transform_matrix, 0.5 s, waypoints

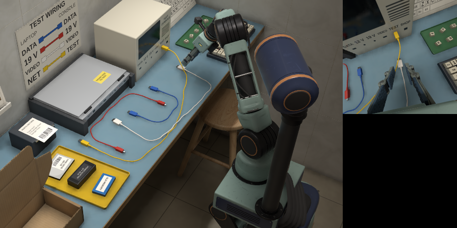R 491 -384 70, 50 -5 -87, -10 -99 0, 35. Base. Camera -295 1242 1412, 34 -65 -68, -87 -49 4
matrix: 0.861 -0.105 0.497 0.491 -0.090 -0.994 -0.053 -0.384 0.500 0.001 -0.866 0.070; gripper: 0.035
base: 0.000 0.000 0.000

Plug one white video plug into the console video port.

matrix: 0.923 -0.100 0.371 0.459 -0.093 -0.995 -0.036 -0.386 0.373 -0.001 -0.928 0.034; gripper: 0.030
